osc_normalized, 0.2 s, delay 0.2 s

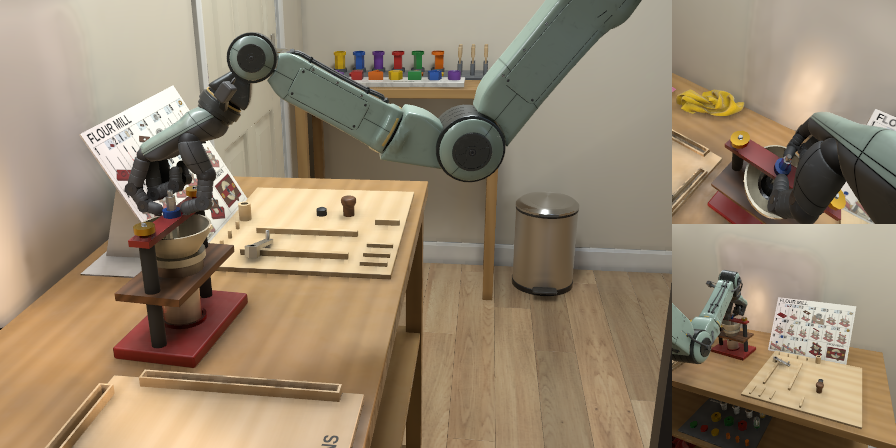R 472 566 188, -21 19 -96, 75 66 -3, 15, tips 22 32 129, 24 78 131, 8 54 77, -13 52 68. Base. Camera -524 1048 582, 73 -58 -36, -63 -77 -3

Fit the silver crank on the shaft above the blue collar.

[0.000, 0.001, 0.030, 0.000, 0.000, 0.000, 0.64, 0.000, 0.007, 0.001, 0.000, -0.012, 0.005, 0.000, 0.003, 0.011, 0.000, -0.001, 0.017, 0.000, 0.000, 0.000]
